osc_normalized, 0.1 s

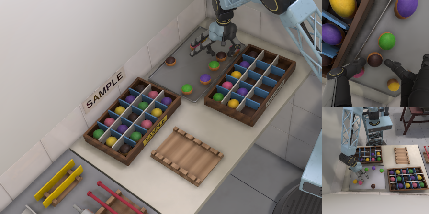R 691 -277 40, 7 3 -100, 92 38 7, 52, tips 0 -39 176, 30 124 157, 0 36 178, -30 125 157. Base. Camera 39 1065 1508, 39 -51 -77, -87 -48 -13

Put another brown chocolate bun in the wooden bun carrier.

[-0.002, 0.003, -0.007, 0.000, 0.000, 0.000, 0.44, 0.000, 0.008, 0.000, 0.000, 0.000, 0.000, 0.000, -0.009, 0.000, 0.000, 0.000, 0.000, 0.000, 0.000, 0.000]
